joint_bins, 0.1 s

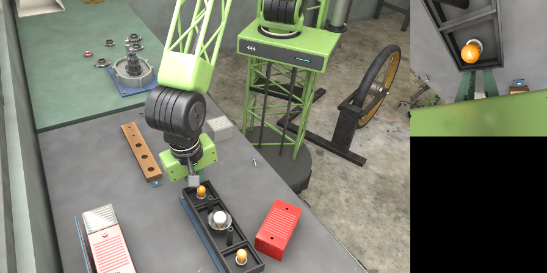R joints -5 50 89 9 49 -55, 921 103 940, -14 10 -99, 79 -59 -17, 16. Torso joints 706. Base. Camera 1406 380 1566, -68 -36 -64, -47 88 0

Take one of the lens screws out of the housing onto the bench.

128 128 128 128 127 128 26 128 128 128 128
